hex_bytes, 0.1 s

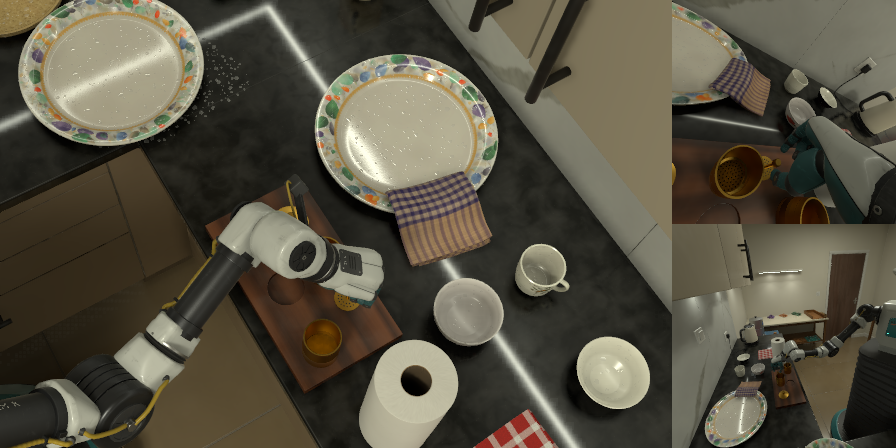R 110 1319 504, 0 100 0, 100 0 7, 17, tips 15 25 125, 15 70 125, 6 43 74, -10 40 66, -21 39 60. Camera 1404, 6 91 42, 100 -6 0

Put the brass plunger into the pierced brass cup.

7FF7FE818800800800D27800800800800800800800800800800800800800800800
